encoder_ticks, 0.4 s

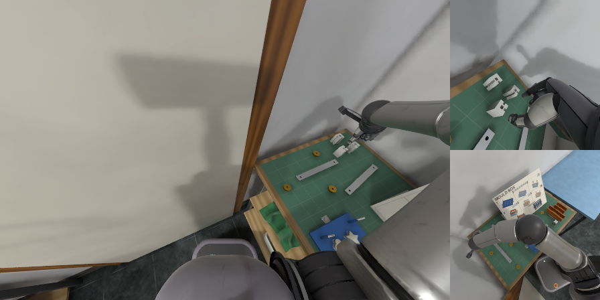R joints 146 39 -13 83 -76 -39 84, 497 -514 893, -1 0 -100, 38 -93 0, 26, tips 13 13 104, 13 66 106, 5 37 63, -8 34 55. Torso joints 687. Base. Head 0 54. Camera 123 -2 1350, 58 0 -81, 0 -100 0
3707,2492,1903,2997,1186,1602,3006,26,13,13,104,13,66,106,5,37,63,-8,34,55,687,0,0,2048,2047,2667

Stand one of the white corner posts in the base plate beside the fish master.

3499,2584,2041,2728,1272,1628,2782,26,13,13,104,13,66,106,5,37,63,-8,34,55,687,0,0,2048,2048,2667
